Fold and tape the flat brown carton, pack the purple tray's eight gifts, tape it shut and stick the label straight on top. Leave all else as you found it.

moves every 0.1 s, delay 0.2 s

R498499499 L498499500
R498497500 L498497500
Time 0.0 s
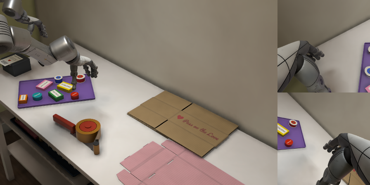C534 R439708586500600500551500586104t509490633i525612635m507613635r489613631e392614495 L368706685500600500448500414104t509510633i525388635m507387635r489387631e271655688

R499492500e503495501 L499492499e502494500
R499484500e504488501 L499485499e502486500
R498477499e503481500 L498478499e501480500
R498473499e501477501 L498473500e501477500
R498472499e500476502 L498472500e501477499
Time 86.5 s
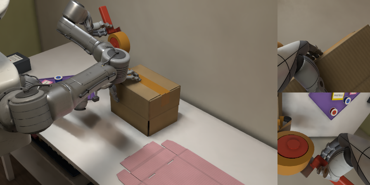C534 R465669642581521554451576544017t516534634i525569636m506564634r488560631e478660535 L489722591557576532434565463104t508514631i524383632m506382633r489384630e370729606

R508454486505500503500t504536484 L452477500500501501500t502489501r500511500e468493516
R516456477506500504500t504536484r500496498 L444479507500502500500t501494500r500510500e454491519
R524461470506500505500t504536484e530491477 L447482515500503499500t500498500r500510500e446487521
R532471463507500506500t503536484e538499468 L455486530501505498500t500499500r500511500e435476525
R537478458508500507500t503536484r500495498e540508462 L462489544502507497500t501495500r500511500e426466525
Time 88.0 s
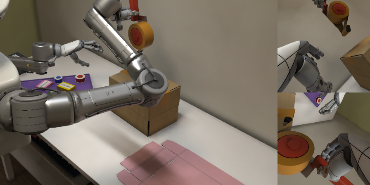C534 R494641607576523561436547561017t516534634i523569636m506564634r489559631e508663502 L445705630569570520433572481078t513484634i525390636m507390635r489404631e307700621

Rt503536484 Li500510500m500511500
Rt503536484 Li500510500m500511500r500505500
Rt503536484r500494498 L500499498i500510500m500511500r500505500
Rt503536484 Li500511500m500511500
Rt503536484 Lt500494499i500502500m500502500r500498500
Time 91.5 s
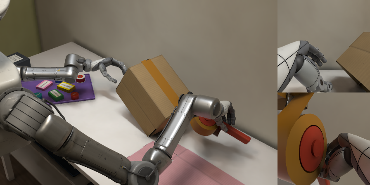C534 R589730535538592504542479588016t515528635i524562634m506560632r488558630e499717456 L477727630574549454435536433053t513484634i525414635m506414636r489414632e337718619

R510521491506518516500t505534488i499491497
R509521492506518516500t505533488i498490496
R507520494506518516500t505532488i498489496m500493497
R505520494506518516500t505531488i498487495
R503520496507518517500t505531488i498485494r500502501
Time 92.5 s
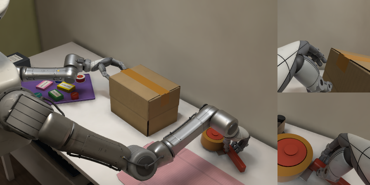C534 R595751530492598517588499547019t515528635i524565635m506563633r488559630e500714469 L477727630574549454435536433053t513484634i525414635m506414636r489414632e337718619

Rt500500499i500502500m500502500r500501500
R499501499i500502500m500502500r500502500
Rt499496499i500505500m500506500r500507500
Rt499495499i500508500m500509501r500514501
Rt499493499i500511500m500512501r500516501
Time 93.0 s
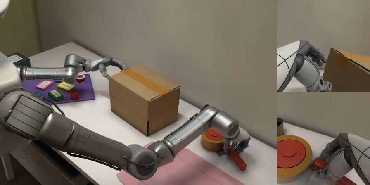C534 R595752529491598517588500547024t515527634i525568635m506566634r488562630e500714470 L477727630574549454435536433053t513484634i525414635m506414636r489414632e337718619

Rt499494500i500511500m500512501r500513501
Rt499497500i500507500r500509501
hold
hold
hold
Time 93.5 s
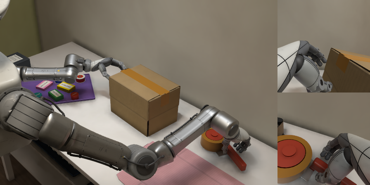C534 R595752529491598517588500547046t513520634i525581635m506581635r488581631e500714469 L477727630574549454435536433053t513484634i525414635m506414636r489414632e337718619

R499488499
R499472499
R499460499
R499457499
R499467500
R499484500
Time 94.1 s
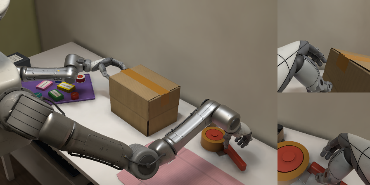C534 R595741529491598517588500547046t514520634i525581635m506581635r488582631e502711469 L477727630574549454435536433053t513484634i525414635m506414636r489414632e337718619

hold
hold
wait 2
R498499501 L499499501
hold
R499499501 L499499501
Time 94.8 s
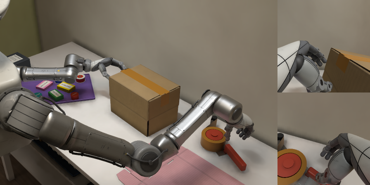C534 R595735529491598517588500547046t514520634i525581635m506581635r488582631e503710469 L477727630574549454435536433053t513484634i525414635m506414636r489414632e337718619

hold
hold
hold
R478490510503504514500t499497500i500504500m500504500r500504500
R458482521505509528500r500505500
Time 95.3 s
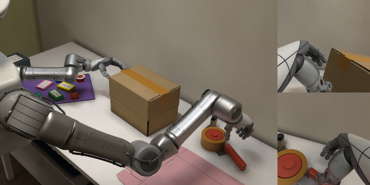C534 R595735530491598517588500547046t514520634i525581635m506581635r488582631e503710469 L477727630574549454435536433053t513484634i525414635m506414636r489414632e337718619

R448477527505510534500
R446478528505510535500t500498500
R446479527506510536500 L499499499
R446479526506510536500
R446480526505510536500
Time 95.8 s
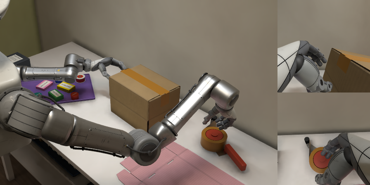C534 R568724543445577532583545534053t513516634i525585635m506585635r488586631e501706482 L477727630574549454435536433053t513484634i525414635m506414636r489414632e337718619

R446482526505510535500e488505519
R450488524507508531500e488514505
R458494519510506522500e485523495
R472500512516503499500e484533476
R482504506521500477500e481540461
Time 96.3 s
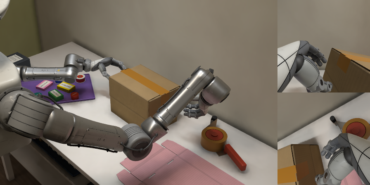C534 R542715557421535550554578531053t513516634i525585635m506585635r488587631e494713489 L477727630574549454435536433053t513484634i525414635m506414636r489414632e337718619

R488508502524498465500e473542463
R490511501525498462500
R491515502526498462500
R492517502526498462500
R493517501525498462500e462530471
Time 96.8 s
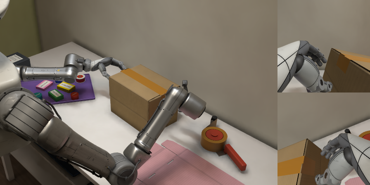C534 R536722561447551568582512556053t513516634i525585635m506585635r488587631e478734472 L477727630574549454435536433053t513484634i525414635m506414636r489414632e337718619

R493516500524499464500e468523471
R495511499516500477500e479513483
hold
hold
hold
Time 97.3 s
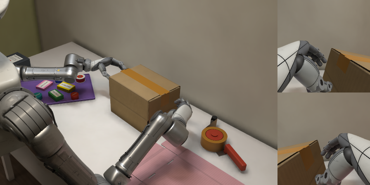C534 R535727562467549580576464554053t513516634i525585635m506585635r488587631e465744462 L477727630574549454435536433053t513484634i525414635m506414636r489414632e337718619

hold
hold
R492499507e501500499 L507499489
R486499514e500501498 L513499481
R486500514e499501501 L514499482501500499500
R490498510500500501500 L509497488500500500500
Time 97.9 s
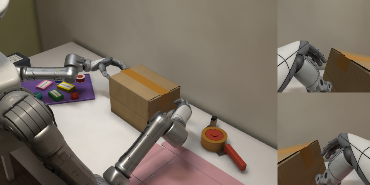C534 R533727564467549581576464554053t513516634i525585635m506585635r488587631e464744462 L479727628574549454435536433053t513484634i525414635m506414636r489414632e340721617

R494490506495500507500 L504489494495500506500
R496481503490500512500 L502480496489500512500
R495477503487499517500 L501477496485500516500
R494479502486499520500 L500479495483500517500i501500500
R493484502486500522500i501499500 L498483495481500517500
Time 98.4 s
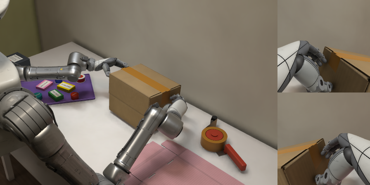C534 R530723567461552576580478556054t513516634i524586635m506585635r488587631e470741465 L482723624569552449432522430054t513485634i524415635m506414636r489414632e343712624

R492490502486500523500i502499500 L497488495478500517500
R491495501486500526500 L496495494476499518500t500499500
R490500500486501528500t500501501 L495500493474498518500
R489506500487502529500 L494505493473497518500
R488511499487504531500i501499501 L493509493472496518500t500498500
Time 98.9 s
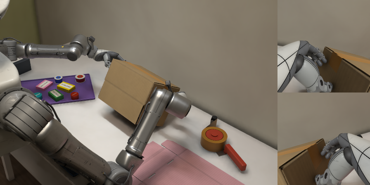C534 R527717566439548563578527556054t513516634i525586635m506585635r488587631e481733471 L479718623552548430432473431054t513485634i525414635m506414636r489414632e346693635

R486515499487506532500 L492514492470494518500
R485519498486508532500 L491518491470492518500
R484521498486509532500i500499500e499501500 L490521490470490519500t500499500
R484521497485510532500e506499485 L490521490471488520500
R483518496484512531500e509498478 L490517489472487521500
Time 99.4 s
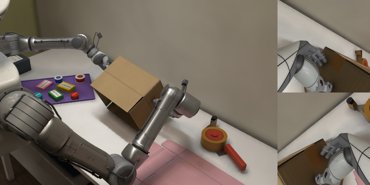C534 R522724564424522561552577537053t513517634i526586636m506585635r488587631e482731474 L473724621548522415455423454054t513484634i525413635m506414636r489414632e348692635

R483514496482513530500t500499500e509497480 L490513488473487522500
R483507496481512528500e513493480 L489507488475487523500e502494502
R483503496480512527500i499498499e515490482 L489502488476487524500e502489504
R483500496478511525500t500498500e517486485 L489499489479488526500t500501501
R484499496476510523500e519483488 L489499490481490527500t500502501
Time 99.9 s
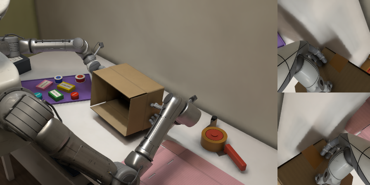C534 R516731562435501576502600500052t513517634i525585636m506585635r488587631e487729462 L467731618565501424500400498052t513482634i525414635m506414636r489414632e346691635

R485499497476508522500i500501500e521479492 L491500491482491527500
R486501497476506521500t500498500e524475494 L492501491482493527500t500502500
R487504498476505521500m500501501e525471497 L493503492483495526500t500502500m500499500
R488507498477503520500e523471502 L494506492483497525500
R489508499479502520500e520472508 L495509492483498524500t500503500m500499500
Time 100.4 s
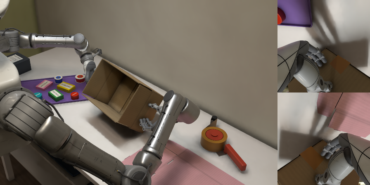C534 R510733559445511583461584463053t513516634i525585635m507585634r488587631e498719455 L461732616574510433542416533052t513483634i525414635m507415635r489414632e350685637

R490510500480501519500m500501501e518474513 L496511493484499523500
R492513501481500519500t500498500e516475519 L497513493484500521500m500498501
R493515501483499518500t499497500e512478524 L499515494484500520500
R494517501485499517500m499501501e508481528 L500518494485500518500r499500500
R495519502487499515500t499497501e505484531 L501519495487501515500
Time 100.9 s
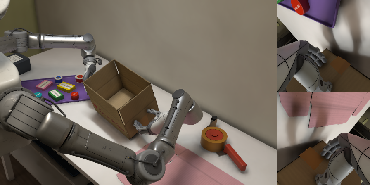C534 R507739558442519579437552442052t513517634i525585635m507585635r488587631e506706460 L458739615570518431566448554053t513484634i525414635m507415635r489414631e361688635

R496516502492500509500e503490526 L502517495492501509500t499503501m500497501
R497510501497500503500m500502502e502493516 L501512496497500504500m500497501
R501505496e503491509 L497505500
R505503492e505490506 L493502506
R506500493499500500500t500501500m500501500 L494500507t500499500
